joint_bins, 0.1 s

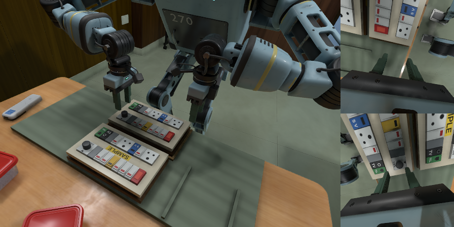R joints 108 32 -92 115 67 -86 -7, 444 -102 113, 0 1 -100, 100 1 0, 43. L joints 99 43 -81 131 65 -95 -5, 388 153 144, 0 0 -100, -100 0 0, 52. Torso joints 181. Base. Camera 869 272 519, -72 -31 -62, -47 88 9

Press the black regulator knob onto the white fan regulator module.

128 140 129 144 129 126 130 140 128 128 128 128 128 128 128 120 128 128 128 128
